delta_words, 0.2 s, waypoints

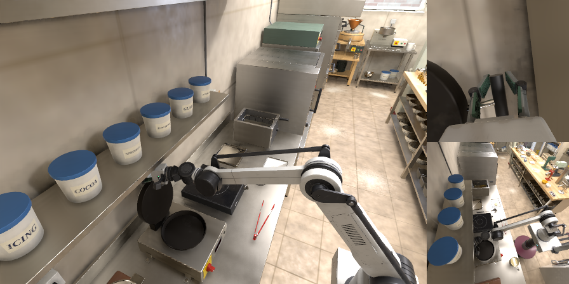R -352 681 748, -99 12 10, -11 -99 5, 36. Camera 1976, 0 56 83, 100 0 0

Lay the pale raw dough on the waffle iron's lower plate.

R right 11 up 1 near 2 tipaway 0 open 1
